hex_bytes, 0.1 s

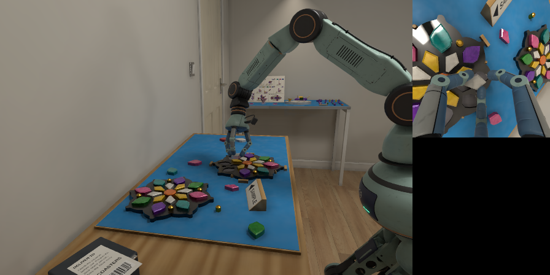R 102 342 1009, -12 88 -46, -98 -18 -8, 30, tips 0 -24 147, 19 11 146, -20 12 146. Base. Camera 433, -1 26 96, 100 3 0

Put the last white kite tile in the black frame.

7667FC8427B47D88BECE6800800800800800800800800800800800800
